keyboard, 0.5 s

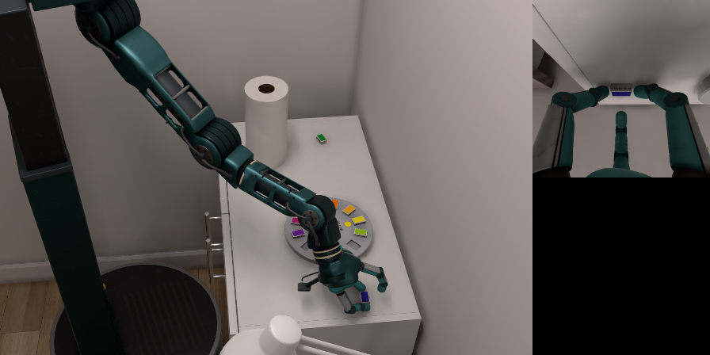R 229 1231 924, 63 78 5, 32 -31 89, 43, tips 0 -29 152, 26 15 153, -26 15 152. Base. Camera 1255, 0 69 73, 100 0 0

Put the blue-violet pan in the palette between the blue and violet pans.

> d1 f1 x10 thumb 0 6 0 index -5 -3 0 middle 4 -2 0
